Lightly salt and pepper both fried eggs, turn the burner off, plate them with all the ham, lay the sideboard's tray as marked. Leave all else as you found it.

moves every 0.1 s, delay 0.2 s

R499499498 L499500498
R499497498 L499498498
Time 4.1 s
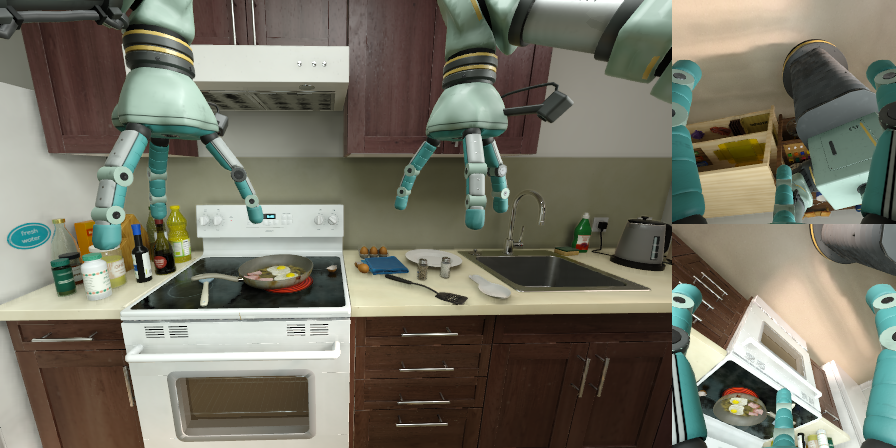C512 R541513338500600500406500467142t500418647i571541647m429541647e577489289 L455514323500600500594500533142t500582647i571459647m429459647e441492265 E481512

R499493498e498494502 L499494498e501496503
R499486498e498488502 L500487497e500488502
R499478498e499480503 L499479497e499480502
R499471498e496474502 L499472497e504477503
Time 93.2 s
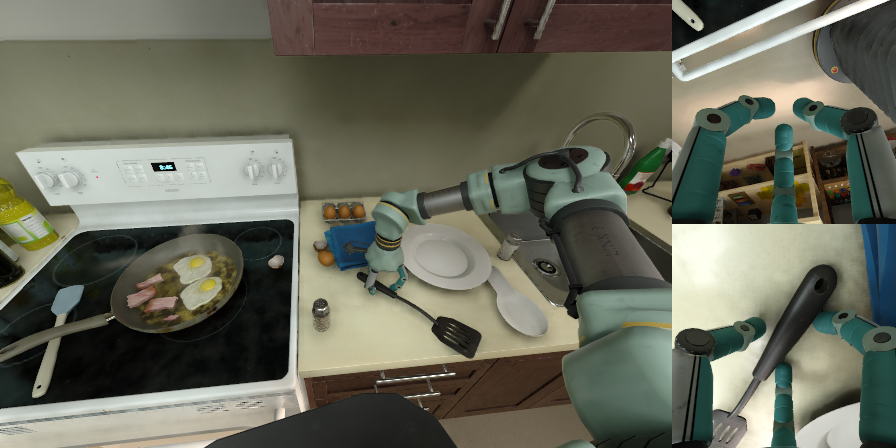C540 R529645358496600496564506576052t500473647i532519646m467518647e585551332 L390591269500600500596500527019t500518647i515491647m485491647e357545208 E485540

Ri500500501
hold
Ri501499501
Rt500513501
Rt500518497
Rt500520495i502499500m500499500
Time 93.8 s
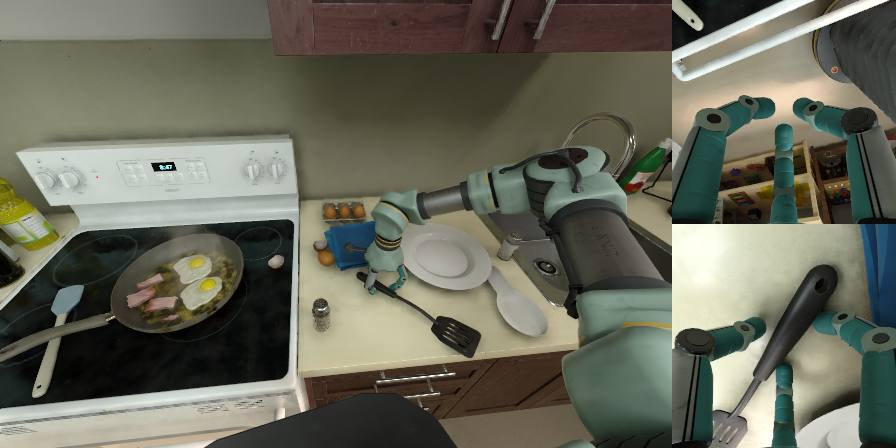C540 R529645358496600496564505576052t500474647i532519647m467519646e585551332 L390591269500600500596500527019t500518647i515491647m485491647e357545208 E485540

Rt500523490i503499500
Rt500522489i503498500m500497501
Rt500522488i503495500m499493501
Rt500523487i502489500m499487500
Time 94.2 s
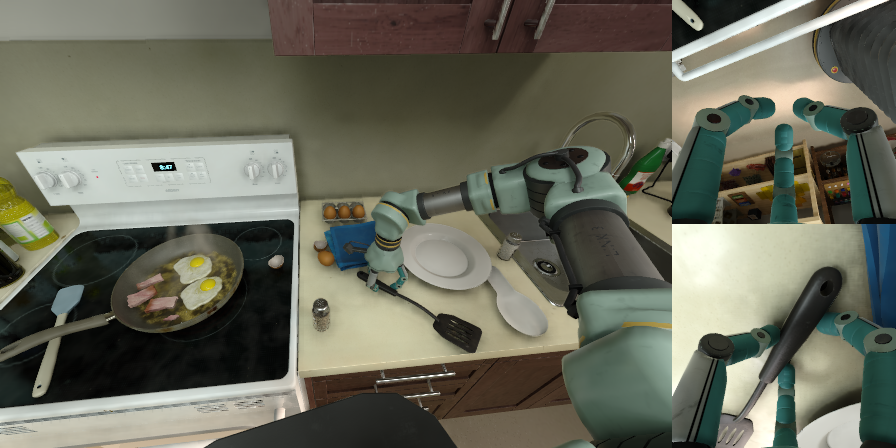C540 R529645358496600496564506576044t500488646i533521647m468522646e585551332 L390591269500600500596500527019t500518647i515491647m485491647e357545208 E485540

Rt500523486i501484499m499484499
Ri499483498m502482498
hold
R502501499500500500500
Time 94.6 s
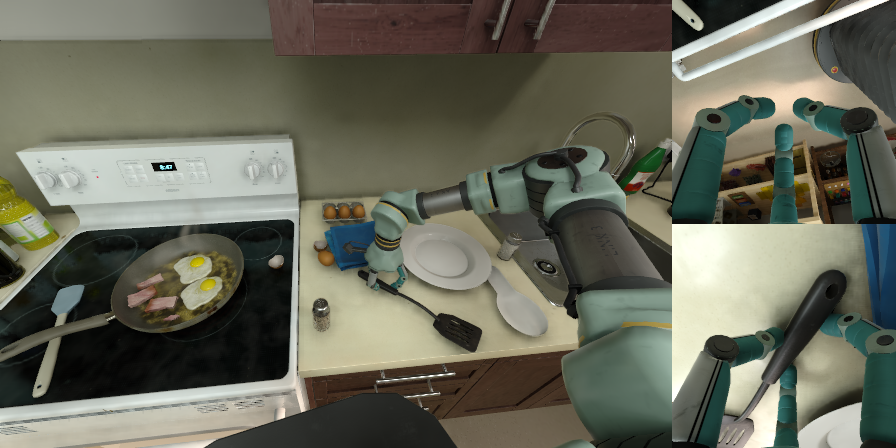C540 R529645358497600496564505576044t500492645i533525647m468524647e585550332 L390591269500600500596500527019t500518647i515491647m485491647e357545208 E485540

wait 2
R502498499
R502494499
R502486499500502501500
R502477499501506501500
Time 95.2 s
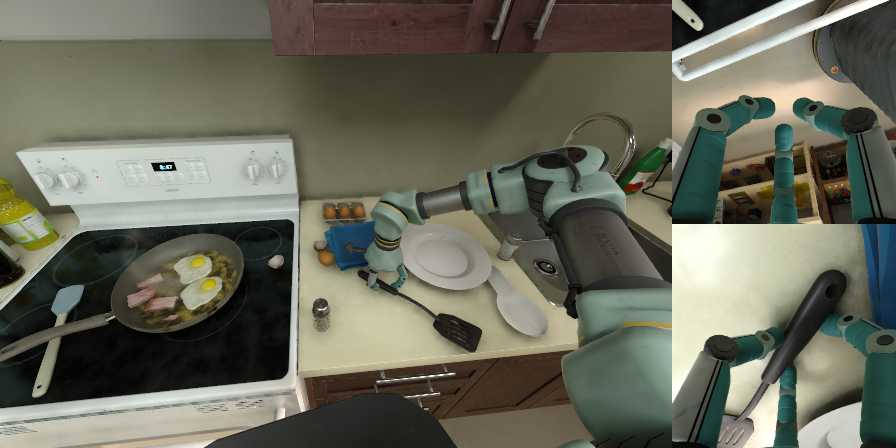C540 R529645358497600496564505576044t500492645i533524647m468524647e585550332 L390591269500600500596500527019t500518647i515491647m485491647e357545208 E485540

R502468499502515501500
R503462499503524501500
R503459499504535502500
R504458499505543503500
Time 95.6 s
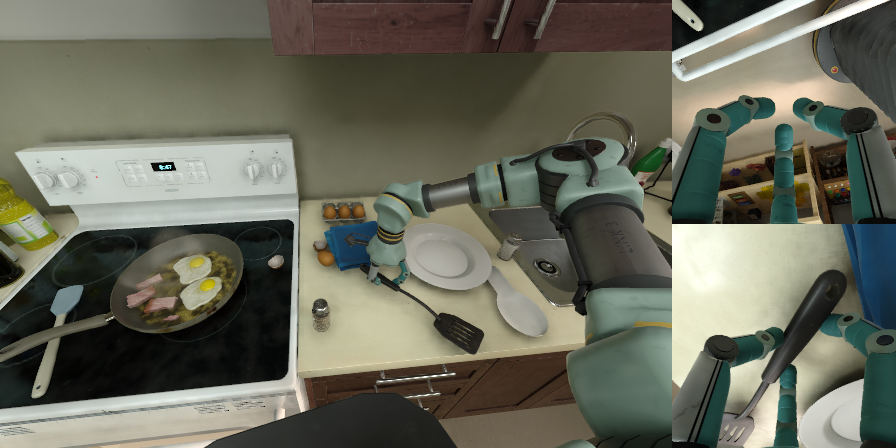C540 R529637358496600497571505570044t500492645i533524647m468524647e587547331 L391591268500600500596500527019t500518647i515491647m485491647e357545207 E485540

R504459499505548503500
R504461498506550502500
R503464498506550501500
R503466499506550500500
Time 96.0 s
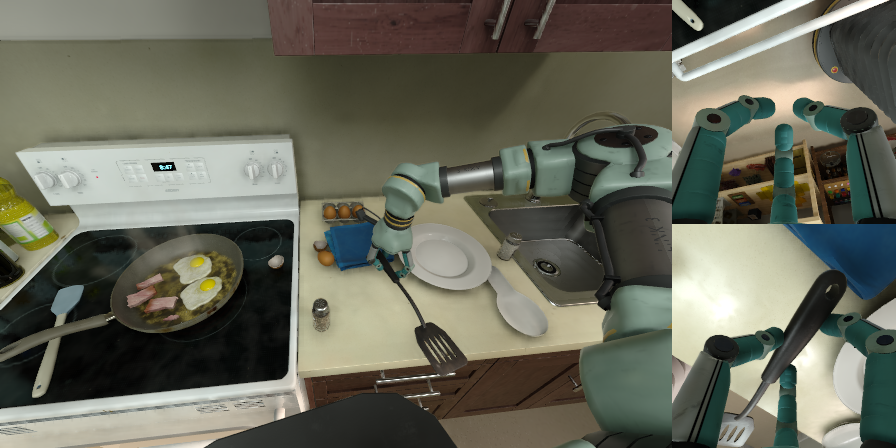C540 R530624358493600506596505529044t500492645i533524647m468524647e593541327 L390591269500600500596500527019t500518647i515491647m485491647e357545208 E485540

R503467499506550499500
R503468499506551498500e488480501
R502468499506551497500e482478503
R502468500505551496500
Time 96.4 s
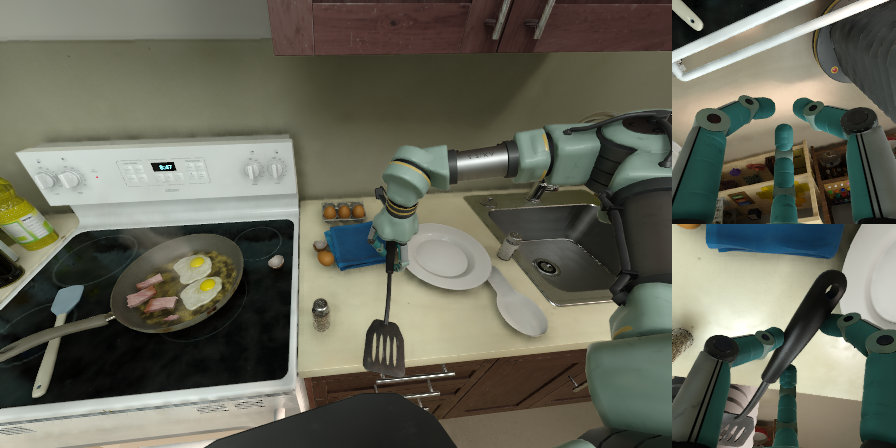C540 R531613359500599516596505472044t500492645i533524647m468524647e595536325 L390591269500600500596500527019t500518647i515491647m485491647e357545208 E485540

R502469500504551495500
R502470500504550495500
R502472500503550495500
R503476500503548494500
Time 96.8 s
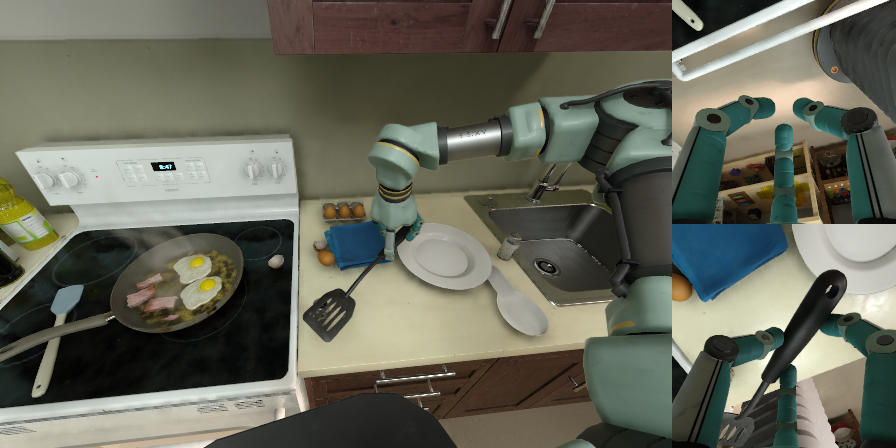C540 R532602359514597517564504424044t500492645i533524647m468524647e589528326 L390591269500600500596500527019t500518647i515491647m485491647e357545208 E485540

R503483500502543495500
R503491500501535495500
R502499499501524497500
R502504499500514498500
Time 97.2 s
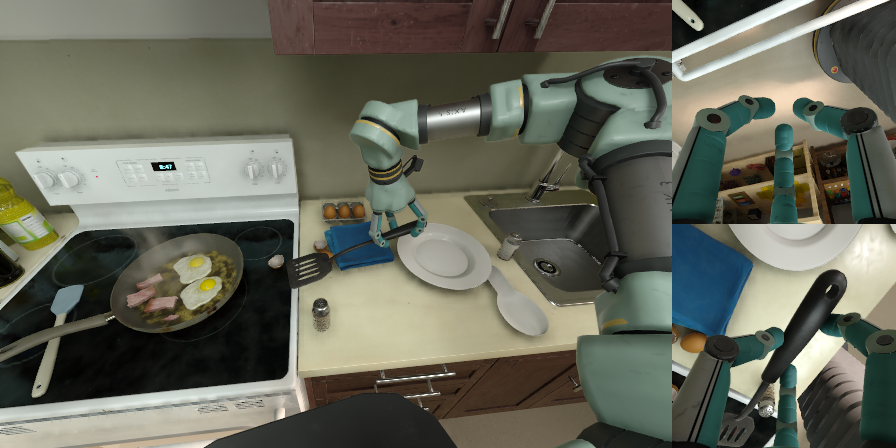C540 R533595359527596510521504402044t500492645i533524647m468524647e581523327 L390591269500600500596500527019t500518647i515491647m485491647e357545208 E485540

hold
R502502499500502500500
hold
hold
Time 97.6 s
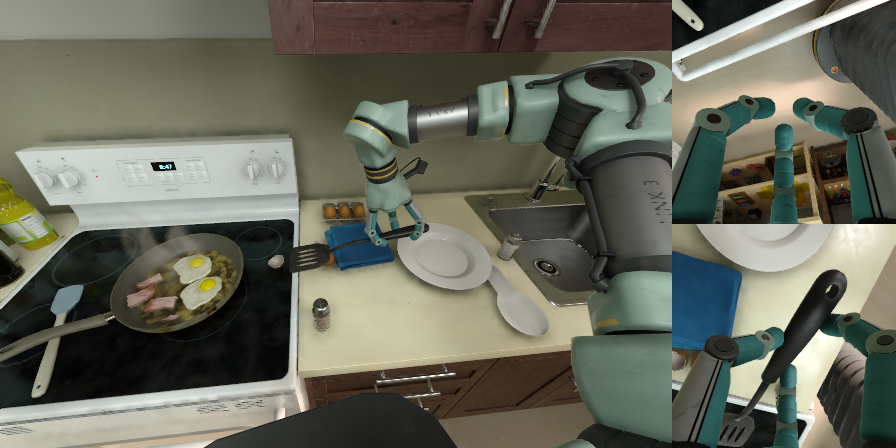C540 R533596359532595504499505400044t500492645i533524647m468524647e578524329 L391591268500600500596500527019t500518647i515491647m485491647e357545208 E485540

hold
R501499499500500501500
hold
B500504499
B498514498
B496529497
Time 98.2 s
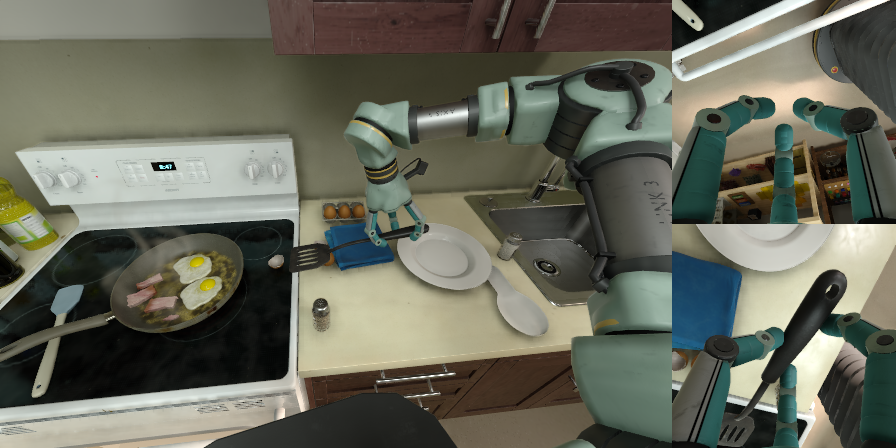C540 R533596359531595504499505400044t500492645i533524647m468524647e578524329 L391591269500600500596500527019t500518647i515491647m485491647e357545208 E485540

R496497497 B495541495
B495548494
B495548495
B495542496
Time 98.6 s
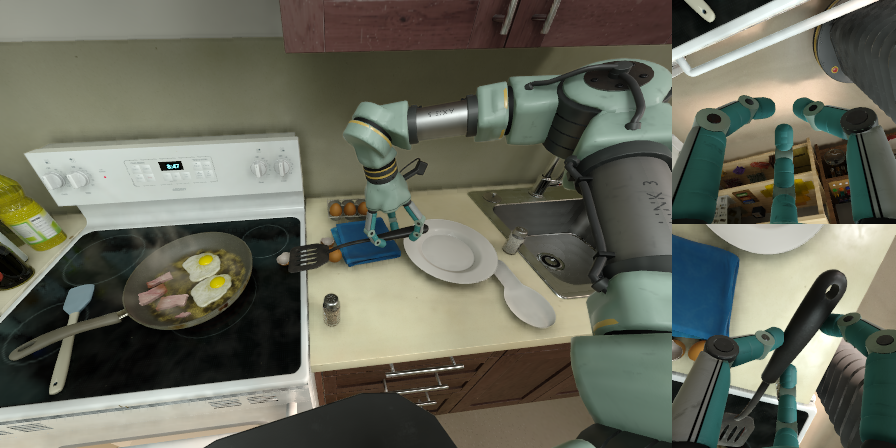C541 R532597358530595504499504400044t500492645i533524647m468524647e577524329 L389590268499600500596500527019t500518647i515491647m485491647e357545207 E484540

B496529497
B499514498
B503510498
B508519497
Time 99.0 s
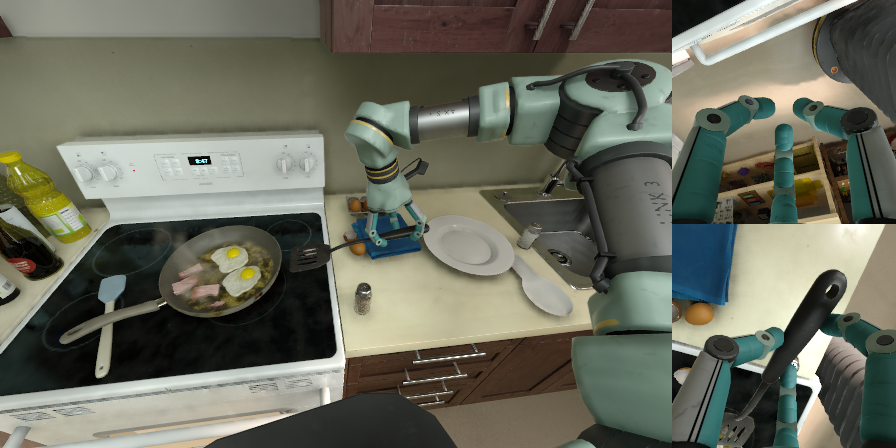C540 R535596360532595504499505400044t500492645i533524647m468524647e583524330 L392592269501600501596499527019t500518647i515491647m485491647e362544210 E485540

B512534496
B515545495
B516549495
B514545495
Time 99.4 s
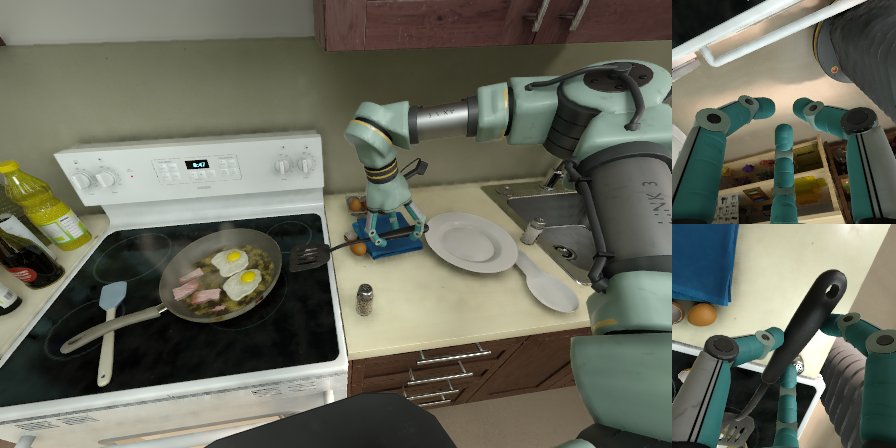C541 R531597359530595504499504400044t500492645i533524647m468524647e575524328 L389589269499600500596501527019t500518647i515491647m485491647e354544207 E484540

B510533497
B505516498
hold
hold
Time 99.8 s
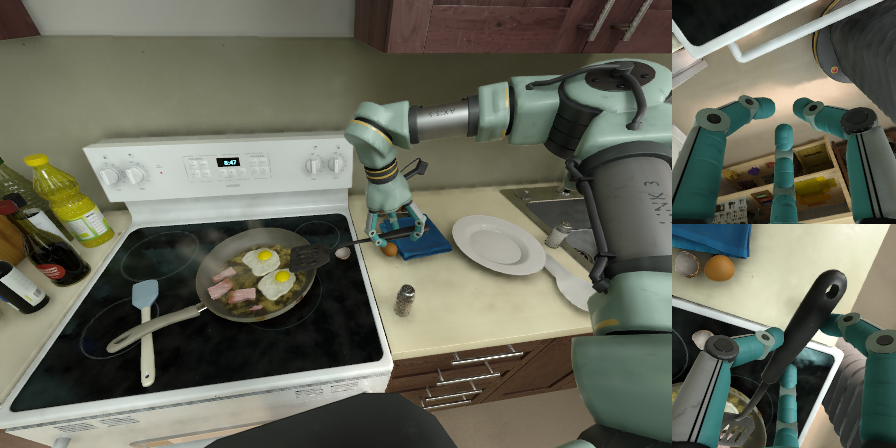C540 R535596359532595504499505400044t500492645i533524647m468524647e585524329 L393592269502600500596498527020t500518647i515491647m485491647e364545208 E485540

hold
hold
hold
hold
